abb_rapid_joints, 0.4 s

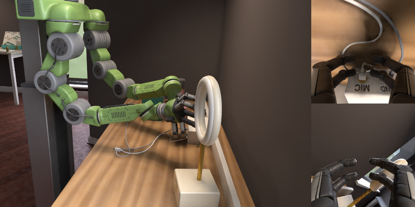R joints 4 -28 57 74 76 30 -64, 631 -341 1004, 84 -48 24, -45 -38 81, 26, tips 18 -21 130, 18 21 131, -18 21 131, -18 -21 131. L joints -33 21 30 58 134 119 80, 570 -92 778, 22 -4 -97, 2 100 -3, 30, tips 18 23 131, 18 -22 131, -18 -24 131, -18 23 130. Torso joints 607. Base. Camera 530 -1203 1292, -7 95 -30, 100 9 4
T_ROB_R: MoveAbsJ [3.6,-28.4,57.3,73.6,76.4,29.6,-64.0], vmax, fine, tool0;
T_ROB_R: g_MoveTo 25.6;
T_ROB_R: Set_thumb [18.3,-21.0,130.5];
T_ROB_R: Set_index [18.4,20.6,131.0];
T_ROB_R: Set_middle [-18.4,21.1,130.5];
T_ROB_R: Set_ring [-18.4,-21.2,131.0];
T_ROB_L: MoveAbsJ [-32.9,21.3,29.9,57.9,134.0,119.5,80.2], vmax, fine, tool0;
T_ROB_L: g_MoveTo 29.7;
T_ROB_L: Set_thumb [18.4,23.3,130.5];
T_ROB_L: Set_index [18.4,-22.4,130.9];
T_ROB_L: Set_middle [-18.4,-23.7,130.5];
T_ROB_L: Set_ring [-18.4,23.4,130.5];
Set_torso [606.6];
Set_base [0.0,0.0,0.0];

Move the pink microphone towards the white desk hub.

T_ROB_R: g_MoveTo 26.1;
T_ROB_R: Set_thumb [18.3,-21.4,130.4];
T_ROB_R: Set_index [18.4,20.8,131.0];
T_ROB_R: Set_middle [-18.4,21.2,130.5];
T_ROB_R: Set_ring [-18.4,-21.4,131.0];
T_ROB_L: MoveAbsJ [-33.0,21.1,30.8,58.1,133.2,120.8,79.4], vmax, fine, tool0;
T_ROB_L: g_MoveTo 30.0;
T_ROB_L: Set_thumb [18.4,23.3,130.1];
T_ROB_L: Set_index [18.4,-23.2,130.9];
T_ROB_L: Set_middle [-18.4,-23.6,131.1];
T_ROB_L: Set_ring [-18.4,23.8,130.6];
Set_base [0.2,0.0,0.0];
